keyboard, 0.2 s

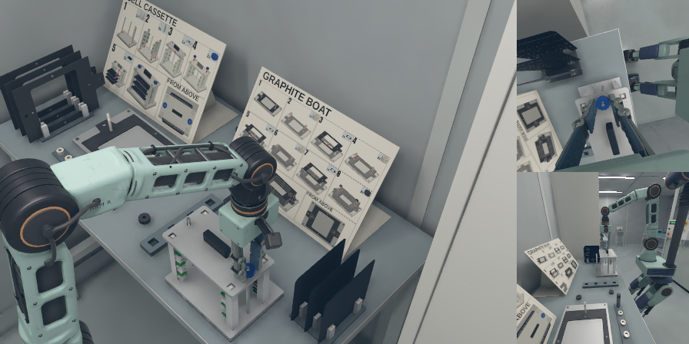R -11 951 697, -1 100 0, -70 -1 -72, 30. Base. Camera 1135, 1 70 71, 100 -1 0

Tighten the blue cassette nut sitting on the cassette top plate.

> z20
